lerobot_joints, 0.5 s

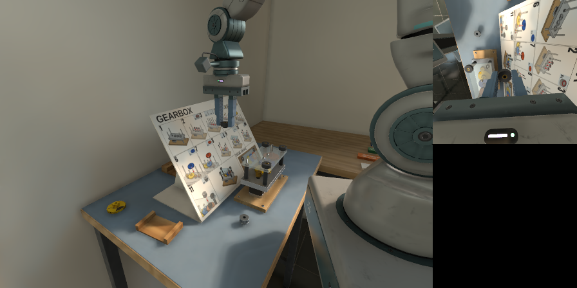R joints 35 9 4 124 0 47 -103, 382 -194 1086, 0 1 -100, 95 -31 0, 25. Torso joints 600. Base. Camera 273 321 1231, 24 -90 -37, -97 -25 -1
{"j1.pos": 35.3, "j2.pos": 8.8, "j3.pos": 4.3, "j4.pos": 124.2, "j5.pos": -0.3, "j6.pos": 47.3, "j7.pos": -103.0, "grip.pos": 23, "t1.pos": 600.3, "forward.pos": 0.0, "left.pos": 0.0, "turn_left.pos": 0.0}

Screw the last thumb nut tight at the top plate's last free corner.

{"j1.pos": 43.7, "j2.pos": 10.4, "j3.pos": 7.8, "j4.pos": 137.8, "j5.pos": -2.3, "j6.pos": 32.4, "j7.pos": -154.5, "grip.pos": 0, "t1.pos": 600.4, "forward.pos": -0.1, "left.pos": 0.0, "turn_left.pos": 0.0}
